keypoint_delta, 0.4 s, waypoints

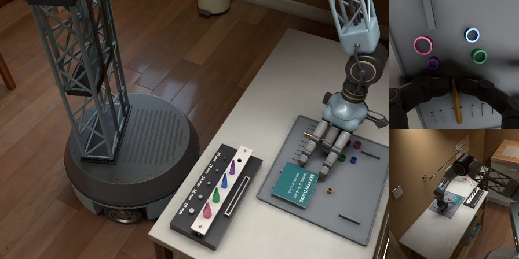R 383 872 714, -5 100 -7, -63 -9 -77, 12, tips 0 -18 157, 30 124 157, 0 17 160, -30 125 157. Base. Camera 881, 0 75 66, 100 0 0

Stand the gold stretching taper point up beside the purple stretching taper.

R499500500497499496503499503t500503501i500500500m500496500r500500500 B500500500
